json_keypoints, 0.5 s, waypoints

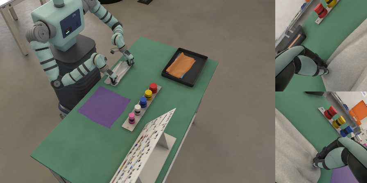R 460 -90 14, 0 0 -100, 100 0 0, 0, tips 13 33 106, 19 37 104, 3 43 106. L 462 120 15, 0 0 -100, -100 -1 0, 0, tips 13 -36 105, 18 -46 105, 4 -47 106. Base. Camera 1102 -897 1103, -32 57 -76, 87 49 0
{"right": {"points": [459.8, -89.7, 134.3, 449.9, -90.1, 14.3, 469.9, -90.0, 14.3], "thumb": [13.0, 32.6, 105.7], "index": [18.8, 37.3, 103.7], "middle": [3.4, 42.6, 106.4]}, "left": {"points": [461.2, 120.3, 134.9, 451.5, 119.8, 14.9, 471.5, 119.9, 14.9], "thumb": [13.2, -35.6, 105.5], "index": [17.5, -46.3, 105.1], "middle": [3.6, -47.3, 106.4]}, "base": [0.0, 0.0, 0.000]}

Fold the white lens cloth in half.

{"right": {"points": [460.5, -89.4, 135.3, 450.5, -89.7, 15.3, 470.5, -89.6, 15.3], "thumb": [14.0, 46.5, 101.0], "index": [17.1, 32.2, 101.1], "middle": [3.9, 36.3, 103.5]}, "left": {"points": [462.1, 120.3, 135.2, 451.8, 119.7, 15.2, 471.8, 119.8, 15.2], "thumb": [13.4, -49.2, 100.7], "index": [17.1, -39.7, 102.5], "middle": [3.4, -39.0, 103.5]}}
